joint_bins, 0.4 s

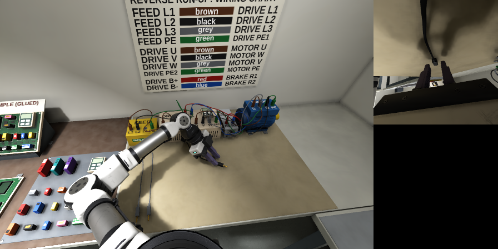R joints -52 67 89 106 71 78 66, 641 -168 30, -33 -62 -71, 88 -47 0, 26. Torso joints 667. Base. Head -6 43. Camera 252 -8 611, 72 -7 -69, -10 -100 0

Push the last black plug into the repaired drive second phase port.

131 125 133 129 134 122 126 61 128 128 128 128 128 128
